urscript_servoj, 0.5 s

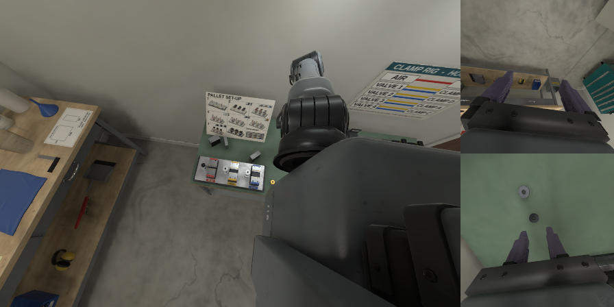R joints -19 71 -106 79 35 -9 89, -172 -539 81, 0 0 -100, -1 100 0, 38. L joints -20 -6 22 130 21 -85 -38, 337 422 304, 36 22 -91, -14 97 18, 94. Torso joints 739. Base. Head -80 69. Camera 170 -55 996, 6 -36 -93, -98 -17 0
servoj([-0.3251, 1.2377, -1.8558, 1.3777, 0.6026, -0.1525, 1.5598]) # right
rq_move(153) # right
servoj([-0.3467, -0.1099, 0.3823, 2.2719, 0.3663, -1.4758, -0.6582]) # left
rq_move(0) # left
set_torso([0.739])
set_base([0.000, 0.000, 0.0000])
set_head([-1.3971, 1.2004])

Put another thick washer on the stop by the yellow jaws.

servoj([-0.3609, 1.0483, -1.8110, 1.0777, 0.5683, -0.0790, 1.6489]) # right
servoj([-0.3473, -0.1090, 0.3810, 2.2715, 0.3666, -1.4750, -0.6571]) # left
set_base([0.000, 0.000, -0.0002])
